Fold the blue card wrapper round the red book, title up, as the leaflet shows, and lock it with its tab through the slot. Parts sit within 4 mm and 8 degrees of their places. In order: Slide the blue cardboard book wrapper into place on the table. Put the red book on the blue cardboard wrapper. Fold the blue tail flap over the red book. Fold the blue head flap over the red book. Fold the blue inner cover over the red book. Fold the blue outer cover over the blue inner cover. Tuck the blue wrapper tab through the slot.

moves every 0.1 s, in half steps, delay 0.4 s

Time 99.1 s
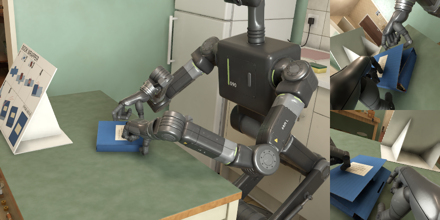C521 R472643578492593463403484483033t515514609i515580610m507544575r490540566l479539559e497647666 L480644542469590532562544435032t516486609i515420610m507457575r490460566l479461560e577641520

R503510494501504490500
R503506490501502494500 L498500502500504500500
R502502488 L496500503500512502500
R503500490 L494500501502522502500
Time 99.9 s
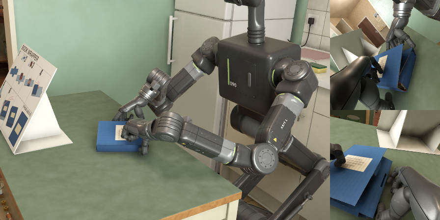C521 R473649576503594466400500491033t515514609i515580610m507544575r490540566l479539559e499649660 L479644542471589535557545431032t516486609i515421609m507457575r490460566l479461560e575639520

L496496513504520501500
R502496498 L498498512504516503500
L498498512504514503500
R502496498 L497498510502512502500
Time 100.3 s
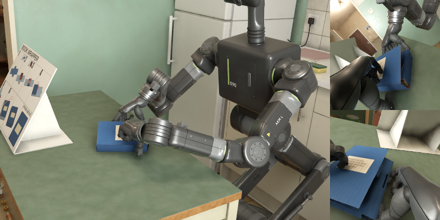C521 R473649576502594466400500492033t515514609i515580610m507544575r490540566l479539559e499649659 L478644543477587543542549424032t516486609i515420610m507457575r490460566l479461560e568634521

R502496498t501499501 L497498508500510500500
R502496498 L497498508498508500500
R502496498 L499500506498506498500
Rt502499500i500501500 L501500506496504499500
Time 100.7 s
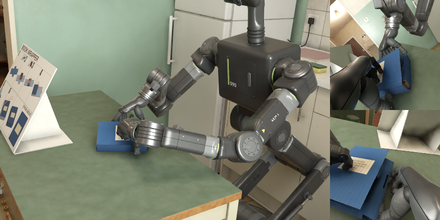C521 R473649575502594466400500492033t514514609i515580610m507544575r490540566l479539559e499649658 L477643545480586548533552421032t516486609i515420610m507457575r490460566l479461560e563631523

R502496498 L501502506494502497500
L501502506490500497500
Rt503500500 L501502506489500495500
L501504506490500497500
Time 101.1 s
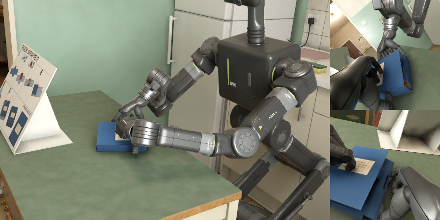C521 R473648575502594466400500493034t514513610i515580610m507544575r490540566l479539559e499649658 L477643546482586548530551419033t516486609i515421609m507457575r490460566l479461560e561629524

L501504506494500497500
Lt499499500i499498502
Rt504500500
hold
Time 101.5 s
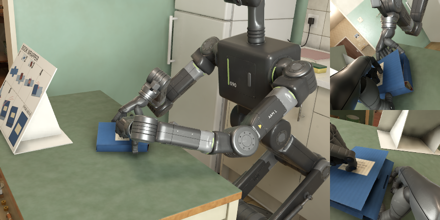C521 R473648575502594466400500493034t514513609i515580610m507544575r490540566l479539559e499649658 L477643546484589543531546417033t516487609i516421609m507457575r490460566l479461560e561628523

Li499497502
L501504504500500500500
L503502504504500503500i499497503
Rt504499500 L502498502509500505500t500498499
L502496500513500504500
L500494502510500503500
R501496496t504500500
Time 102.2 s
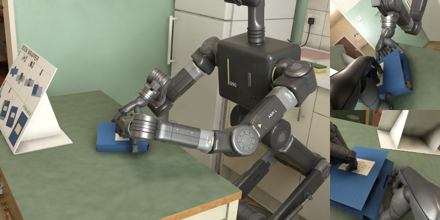C521 R473648575502594466400500492034t515514609i515580610m507544575r490540566l479539559e499649658 L477643546484589543531546417033t515487609i516421609m507457575r490460566l479461560e561628523

hold
R502498498t501500500 L503496506i500500499
R502498498 L501498506498500500500i500501499
Re496496499 Lt501500500
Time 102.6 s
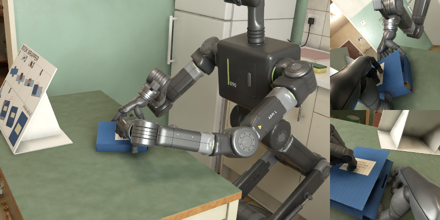C521 R473648575502594466400500492035t517513609i515581610m507544575r490540566l479539559e499649658 L477643546482585549530552420033t515486609i515418612m507457575r490460566l479461560e561629524

Rt501500500 L501500504496500499500i501502499
R502498500t501500500 L503502504494500497500
L503504504492500497500
Rt500501500 L502506502492500497500
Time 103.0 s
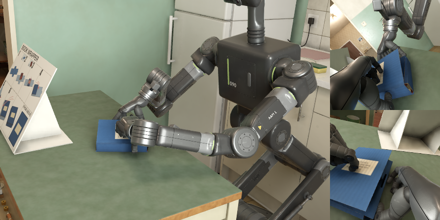C521 R473648574502594466400500492034t517513609i515581610m507544575r490540566l479539559e499648658 L477642547482585549530552420033t515486609i515418611m507457575r490460566l479461560e561629524

L500504502492498497500
L500502502494498497500
Rt501500500 L502500502494500499500i499501500
L502500502
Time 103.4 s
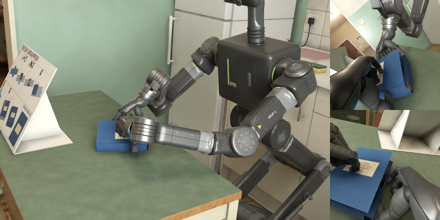C521 R473648574503594466400500492034t516513609i515581610m507544575r490540566l479539559e498648658 L477643547483588545530548418033t515486609i516420610m507457575r490460566l479461560e561629524

Rt501499500
hold
Li500501499
hold
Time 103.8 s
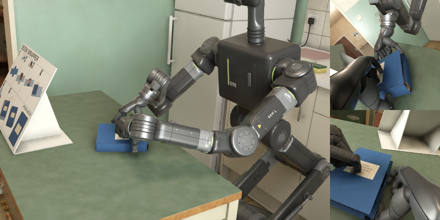C521 R473648574502594466400500492033t516514609i515581610m507544575r490540566l479539559e498648658 L477644547484590541531544416032t516486609i515420610m507457575r490460566l479461560e561628524

L502498502498500498500
Rt502499500 L502500502496500499500
L502500502494500497500
L502500502492500497500t500501500i500499501
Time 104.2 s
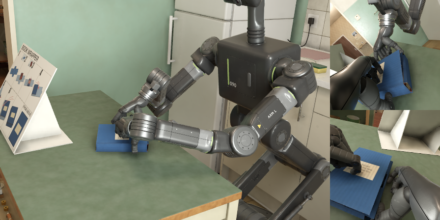C521 R473648574502594466400500492034t516513609i515581610m507544575r490540566l479539559e498648658 L477644547484590541531544416032t516486609i515421609m507457575r490460566l479461560e561628524

Rt502500500 L500500502489500495500i499499501
L500502502490500497500
L502500502490500497500
L502500500492500497500t500499500
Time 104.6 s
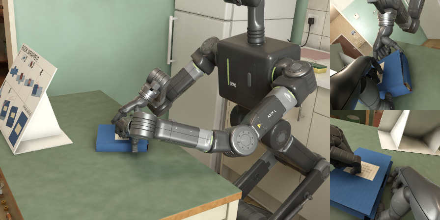C521 R473648574502594466400500492034t517513609i515581610m507544575r490540566l479539559e498648658 L477644547486591538532541414032t516486609i516421609m507457575r490460566l479461560e560627524

R502498498 L502500500492500497500
L502502502492500497500
L502500502492500497500
L502500500
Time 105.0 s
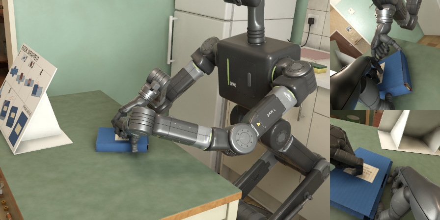C521 R473648574502594466400500492034t517513609i515581610m507544575r490540566l479539559e498648658 L477645547488594531533534412033t516487609i515420610m507457575r490460566l479461560e560626523

Rt502500501 L502502500498500498500
hold
hold
R502498498 L502502500496500499500
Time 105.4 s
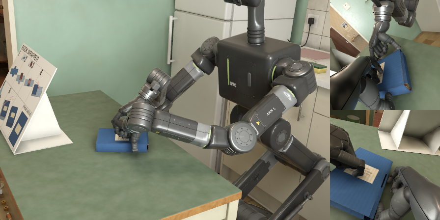C521 R473648574502594466400500492034t517513609i515581610m507544575r490540566l479539559e498648657 L477645547490596527533528410033t516486609i515420610m507457575r490460566l479461560e559625523

Rt501500500
L502504502494500499500
hold
hold
L502504500502500500500
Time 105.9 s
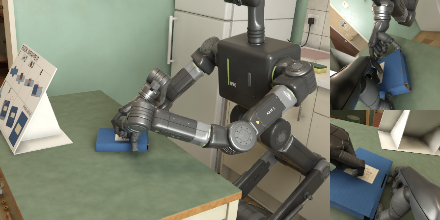C521 R473648574503594466400500492034t517513610i515581610m507544575r490540566l479539559e498648657 L477645547490596525533527410033t516486609i515420609m507457575r490460566l479461560e559625523

L502502498510500503500
L503498496519500508500
Rt502500500 L503496494523500509500i500501501
L503492494521500509500
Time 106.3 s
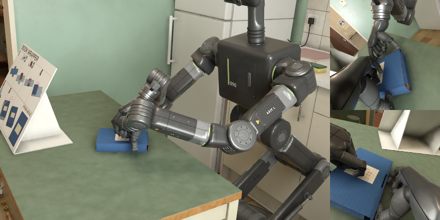C521 R473648574503594466400500492034t516513609i515581610m507544575r490540566l479539559e498648657 L477645547491597524534526409033t516486609i515420609m507457575r490460566l479461560e559625523

hold
hold
Li500499499
hold
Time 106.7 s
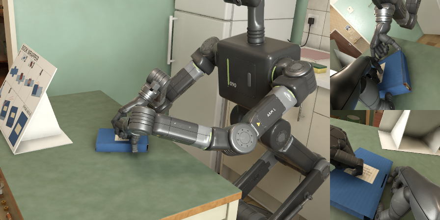C521 R473648574503594466400500492034t517513609i515581610m507544575r490540566l479539559e498648657 L477645546487593536532538413032t516486609i515420610m507457575r490460566l479461560e560627524

Rt501500499
R501496504 L504496499498496498500
R501496508 L508492497496492499500
R502492512t499500500 L511486492492486497500
R501486510498500500500t497500501 L515482490489480495500
R501474504 L517482492491474495500
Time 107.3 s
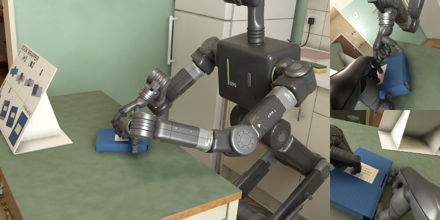C521 R473648574502594466400500492034t518513609i515581610m507544575r490540566l479539559e498648657 L477644546485591539532541415033t516486609i515420609m507457575r490460566l479461560e560628523

R500466498496496499500 L520488495497470496500
R501468494494494499500 L520490501502466498500
R501478494494494499500 L523492505504464497500
R501488490494494499500 L528492510506462499500e555536489
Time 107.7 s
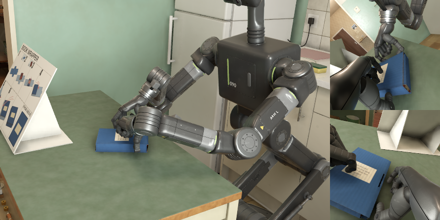C521 R473646575502594465400500492034t517513609i515581610m507544575r490540566l479539559e498648658 L478642545484594532542535416033t516486609i515420609m507457575r490460566l479461560e565630520

R500492482494490501500 L530492512508462499500
R500496474494488501500 L530494514508462499500
R502498467496486499500 L530494516510462499500
R500498472496488499500 L527498521510464501500
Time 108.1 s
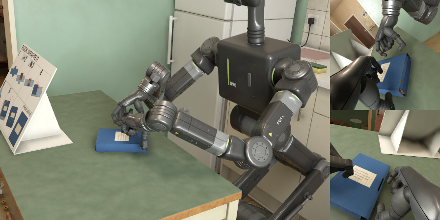C521 R473641574504592462401500489034t516513610i515581610m507544575r490540566l479539559e497646657 L482641545479594528560535428033t516486609i515420609m507457575r490460566l479461560e575638518

R501498480496490501500 L524502525510468501500
R503502490498494500500 L514510530508472503500
R501508496500496500500 L505518538508474503500
R502510500 L497522541506478503500
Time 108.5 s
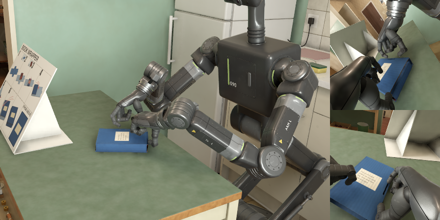C521 R473641569508591460402500481034t516513610i515581610m507544575r490540566l479539559e497646655 L487640547472592527577538449033t516486609i515420609m507457575r490460566l479461560e585644518

R500510500498498500500 L495520535504484503500
R500506502 L497512525503492504500
Ri500499500 L499506510502496502500
Rt499500500
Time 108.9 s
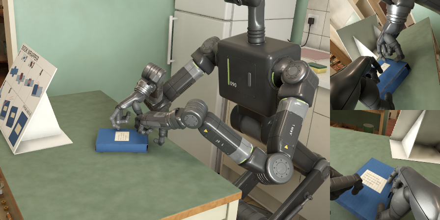C521 R473642566510591459403500477034t516513610i515581610m507544575r490540566l479539559e497646655 L489642553466590527585542467033t516486609i515420609m507457575r490460566l479461560e590651523

R502504500
hold
L500498502
L496498503500498500500
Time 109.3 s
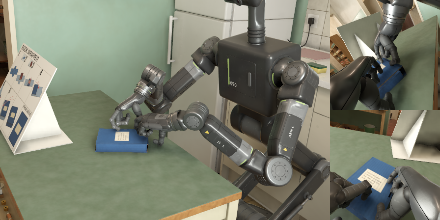C521 R473643566510590458403500476034t516513609i515581610m507544575r490540566l479539559e498647656 L489645557463589526586544473033t516486609i515420609m507457575r490460566l479461560e591654526

Rt498500500 L490498501500496500500
L484496500500494500500
L484498500
L486498502498498498500
Rt498501501i500500501 L490498501
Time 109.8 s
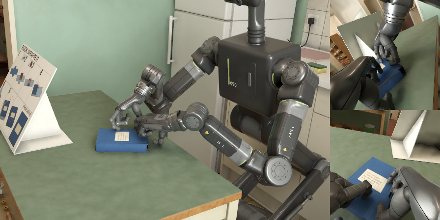C521 R473643566510590458403500476034t516513609i515580610m507544575r490540566l479539559e498647656 L488645557463589526586544474033t516486609i515420609m507457575r490460566l479461560e591654527

L490496501497500496500
L494496499
L494496499
L496498501500500498500t499500500
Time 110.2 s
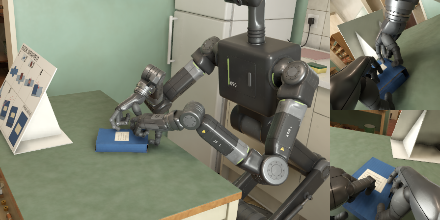C521 R473643566510590458403500476034t516513609i515580610m507544575r490540566l479539559e498647656 L485645557463589525587543475033t516486609i515420609m507457575r490460566l479461560e588653527

Rt498500500
L500498500
Rt498500500 L506496501
L512496500500500500500
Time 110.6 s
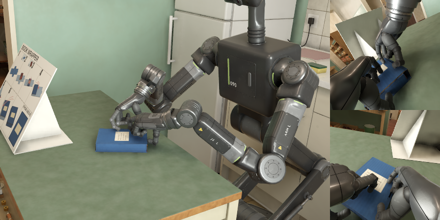C521 R473643566510590458403500476034t516514609i515581611m507544575r490540566l479539559e497647656 L483645557464590524588541475033t516487609i515420609m507457575r490460566l479461560e586652527

L518496502500500498500
Rt497500500 L520496501
L514498502500500498500
hold
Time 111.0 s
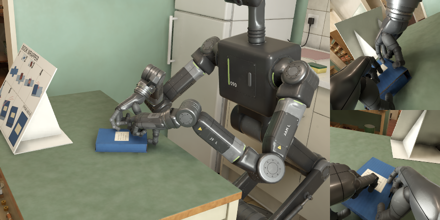C521 R473643566510590458403500476034t516513609i515580611m507544575r490540566l479539559e498647656 L484644557465591524588540475033t515486609i515420609m507457575r490460566l479461560e586652527

hold
L500498502
Rt498500501
R500498502t497495509i499506509 L502490500t500505507i500495508
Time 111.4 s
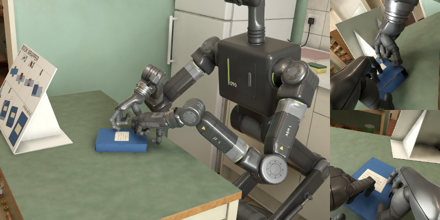C521 R473643566510590458403500476034t515513609i515580611m507544575r490540566l479539559e498647656 L487644557466591524588539475033t515486609i515420609m507457575r490460566l479461560e588652526

R497486504t496490515i499510516 L503478496502502498500t500508513i500489516
R495474507t498486513i500512514 L505464489505502495500t499513514i500487514
R495472507t502489507i501506508e481482494 L506456483507504495500
R497462510500498500500t504494501i501503501 L509452479509504495500t503506503
R503448520497496504500t504497500i500502499 L512446472512504496500t502502500
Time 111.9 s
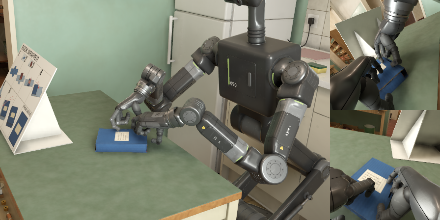C521 R472640566509590458403499476037t514512618i515583620m507544575r490540566l479539559e497646655 L487643557467591524589539475041t515491616i515413619m507457575r490460566l479461560e587652526

R510442533495492509500t501498500 L514442466514504496500t501501500
R516440544492488513500t498498500 L512436454514504496500t498500500
R521438552488484516500i500501499 L509432446516504496500
R524440555486482516500t498500500 L508432440516504496500
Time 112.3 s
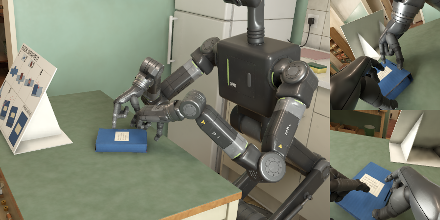C521 R471634568510590458403499475052t518501624i515592627m507544575r490540566l479539559e493643655 L488634553471591531589537475054t517500624i515405625m507457575r490460566l479461560e584647522

R528444555488482516500 L508438440516504496500
R527450553488482514500 L509442444514504496500
R526458543489484512500 L508454453512502496500
R518470532491488509500 L506466467508502499500
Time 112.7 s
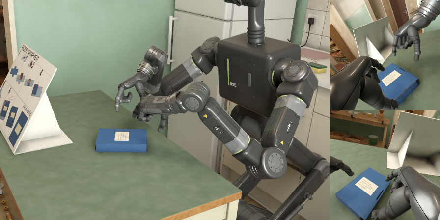C521 R475622577505588452407487467054t516499624i515594625m507544575r490540566l479539559e492641662 L490622544474588541590537476055t515501624i515405625m507457575r490460566l479461560e581640516

R513482520495494505500 L504480481506500499500
R505492509 L503490492
hold
hold
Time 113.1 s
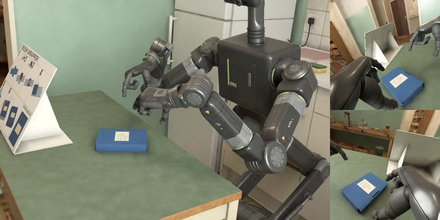C521 R479614586503585447412477458055t515499624i515594625m507544575r490540566l479539559e492641671 L491612534477585548590537478055t515501624i515405625m507457575r490460566l479461560e579634512

hold
hold
hold
hold
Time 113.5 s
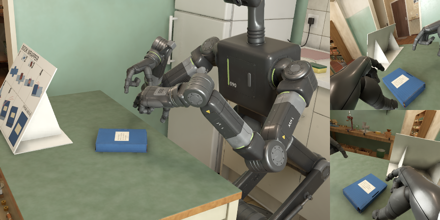C521 R480613587503584446413476458055t515499624i515594625m507544575r490540566l479539559e492641672 L492611533477584549590538478055t515501624i515405625m507457575r490460566l479461560e579633511

hold
hold
hold
hold
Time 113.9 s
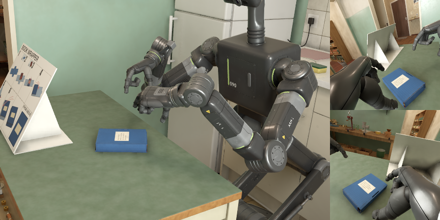C521 R480613587503584446412476458055t515499624i515594625m507544575r490540566l479539559e492641672 L492611533477584549590538478055t515501624i515405625m507457575r490460566l479461560e579633511

hold
hold
hold
hold
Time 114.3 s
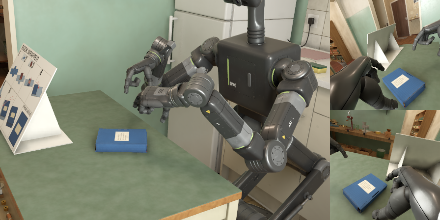C521 R480613587503584446412476458055t515499624i515594625m507544575r490540566l479539559e492641672 L492611533477584549590538478055t515501624i515405625m507457575r490460566l479461560e579633511

done
